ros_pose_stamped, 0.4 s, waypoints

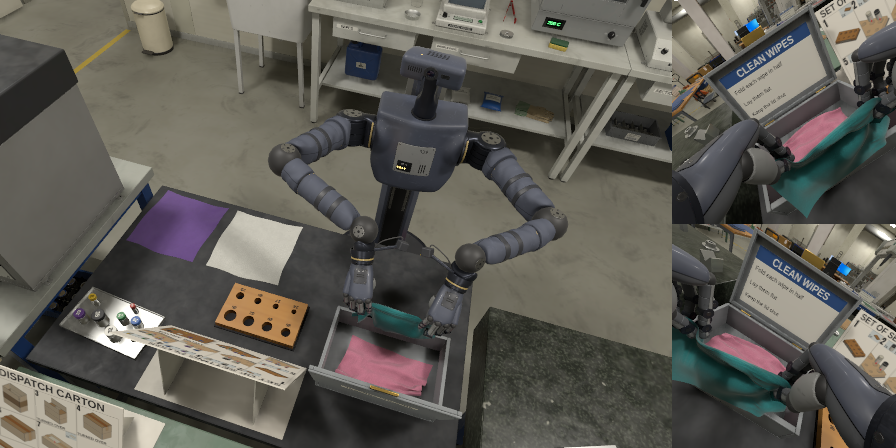R 652 -70 962, 8 17 -98, 100 -2 8, 0, tips 14 38 125, 22 50 126, 5 49 125, -13 47 122, -28 48 109. L 666 88 962, 5 -18 -98, -98 17 -8, 0, tips 12 -45 123, 22 -52 126, 4 -57 123, -12 -48 122, -28 -50 109. Base. Camera 1234 -109 2005, -63 -7 -77, -19 98 6
right_pose: {position: {x: 0.6517, y: -0.0696, z: 0.9616}, orientation: {x: -0.708, y: -0.700, z: -0.091, w: 0.032}}
right_gripper: {position: 0.0000}
right_thumb: {thumb_x: 0.0142, thumb_y: 0.0375, thumb_z: 0.1247}
right_index: {index_x: 0.0220, index_y: 0.0502, index_z: 0.1257}
right_middle: {middle_x: 0.0050, middle_y: 0.0489, middle_z: 0.1254}
right_ring: {ring_x: -0.0128, ring_y: 0.0473, ring_z: 0.1219}
right_little: {little_x: -0.0279, little_y: 0.0485, little_z: 0.1095}
left_pose: {position: {x: 0.6660, y: 0.0883, z: 0.9624}, orientation: {x: 0.639, y: -0.764, z: 0.085, w: 0.041}}
left_gripper: {position: 0.0000}
left_thumb: {thumb_x: 0.0117, thumb_y: -0.0447, thumb_z: 0.1233}
left_index: {index_x: 0.0224, index_y: -0.0524, index_z: 0.1263}
left_middle: {middle_x: 0.0045, middle_y: -0.0568, middle_z: 0.1233}
left_ring: {ring_x: -0.0123, ring_y: -0.0485, ring_z: 0.1219}
left_little: {little_x: -0.0279, little_y: -0.0499, little_z: 0.1095}
base: {forward: 0.0000, left: 0.0000, turn_left: 0.000}

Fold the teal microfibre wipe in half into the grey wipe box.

right_pose: {position: {x: 0.6562, y: -0.0704, z: 0.9373}, orientation: {x: -0.711, y: -0.696, z: -0.094, w: 0.028}}
right_thumb: {thumb_x: 0.0217, thumb_y: 0.0836, thumb_z: 0.0968}
right_index: {index_x: 0.0175, index_y: 0.0226, index_z: 0.1105}
right_middle: {middle_x: 0.0049, middle_y: 0.0354, middle_z: 0.1178}
right_ring: {ring_x: -0.0128, ring_y: 0.0472, ring_z: 0.1219}
right_little: {little_x: -0.0278, little_y: 0.0485, little_z: 0.1095}
left_pose: {position: {x: 0.6709, y: 0.0876, z: 0.9379}, orientation: {x: 0.638, y: -0.764, z: 0.089, w: 0.037}}
left_thumb: {thumb_x: 0.0215, thumb_y: -0.0859, thumb_z: 0.0959}
left_index: {index_x: 0.0176, index_y: -0.0227, index_z: 0.1106}
left_middle: {middle_x: 0.0048, middle_y: -0.0482, middle_z: 0.1195}
left_ring: {ring_x: -0.0123, ring_y: -0.0483, ring_z: 0.1219}
left_little: {little_x: -0.0277, little_y: -0.0505, little_z: 0.1094}
